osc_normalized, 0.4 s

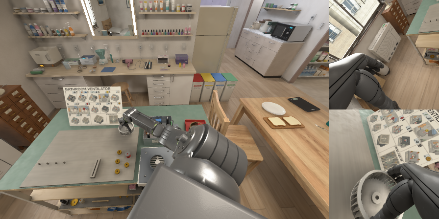R 587 -443 91, 0 0 -100, 97 -25 0, 81, tips 13 -17 100, 19 94 101, 3 94 103, -10 92 101, -24 86 87. L 384 415 420, 0 0 -100, -100 0 0, 81, tips 13 10 103, 18 -89 104, 3 -90 105, -11 -90 102, -24 -88 86. Base. Head -62 42. Camera 92 -74 757, 34 -66 -67, -89 -46 0

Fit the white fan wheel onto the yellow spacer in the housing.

[0.000, 0.000, 0.000, 0.000, 0.000, 0.000, -1.00, -0.008, -0.003, 0.001, 0.000, 0.000, 0.000, 0.000, 0.000, 0.000, 0.000, 0.000, 0.000, 0.000, 0.000, 0.000, 0.002, 0.000, -0.001, 0.000, 0.000, 0.000, -1.00, 0.000, 0.000, 0.000, 0.000, 0.000, 0.000, 0.000, 0.000, 0.000, 0.000, 0.000, 0.000, 0.000, 0.000, 0.000, -0.001, -0.001, 0.001, 0.000, 0.000]
